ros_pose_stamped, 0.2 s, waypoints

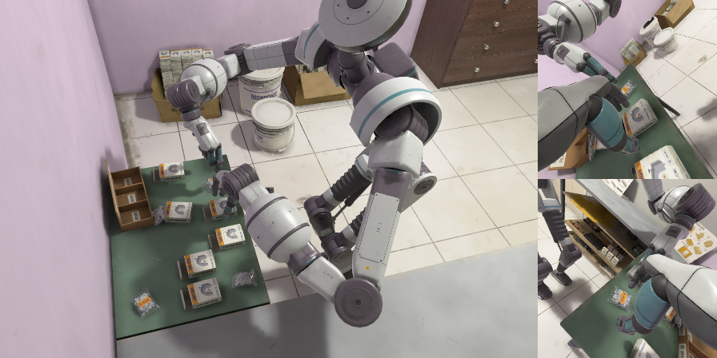R 539 -133 884, -1 0 -100, -25 97 0, 44, tips 20 14 150, 22 102 152, 9 54 93. L 543 46 865, 25 -1 -97, 5 100 0, 76, tips 21 -10 153, 30 -105 155, 6 -107 155. Base. Camera 727 979 2036, -23 -63 -74, -95 31 3
right_pose: {position: {x: 0.5392, y: -0.1333, z: 0.8844}, orientation: {x: 0.126, y: -0.992, z: 0.001, w: 0.007}}
right_gripper: {position: 0.0439}
right_thumb: {thumb_x: 0.0201, thumb_y: 0.0139, thumb_z: 0.1501}
right_index: {index_x: 0.0218, index_y: 0.1023, index_z: 0.1516}
right_middle: {middle_x: 0.0085, middle_y: 0.0542, middle_z: 0.0930}
left_pose: {position: {x: 0.5432, y: 0.0461, z: 0.8649}, orientation: {x: 0.022, y: 0.991, z: -0.003, w: 0.129}}
left_gripper: {position: 0.0757}
left_thumb: {thumb_x: 0.0212, thumb_y: -0.0100, thumb_z: 0.1535}
left_index: {index_x: 0.0300, index_y: -0.1055, index_z: 0.1545}
left_middle: {middle_x: 0.0056, middle_y: -0.1067, middle_z: 0.1547}
base: {forward: 0.0000, left: 0.0000, turn_left: 0.000}

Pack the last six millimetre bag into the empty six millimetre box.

right_pose: {position: {x: 0.5419, y: -0.0942, z: 0.8837}, orientation: {x: 0.125, y: -0.992, z: 0.003, w: 0.002}}
right_gripper: {position: 0.0434}
right_thumb: {thumb_x: 0.0193, thumb_y: 0.0146, thumb_z: 0.1500}
right_middle: {middle_x: 0.0086, middle_y: 0.0543, middle_z: 0.0916}
left_pose: {position: {x: 0.6289, y: 0.1832, z: 0.8799}, orientation: {x: 0.022, y: 0.992, z: -0.005, w: 0.127}}
left_gripper: {position: 0.0749}
left_thumb: {thumb_x: 0.0217, thumb_y: -0.0098, thumb_z: 0.1535}
left_index: {index_x: 0.0301, index_y: -0.1053, index_z: 0.1545}
left_middle: {middle_x: 0.0056, middle_y: -0.1054, middle_z: 0.1547}
base: {forward: -0.0002, left: -0.0001, turn_left: 0.000}
